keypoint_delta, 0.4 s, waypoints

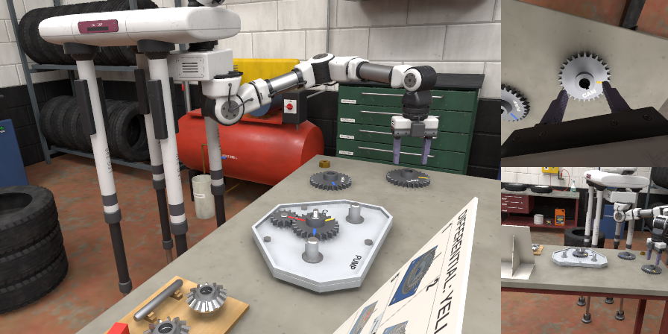R 437 363 1000, 0 100 0, 99 0 -12, 64. Base. Camera 429, -1 34 94, 100 4 0

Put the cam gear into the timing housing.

R501517501500499500500499500 B500500500
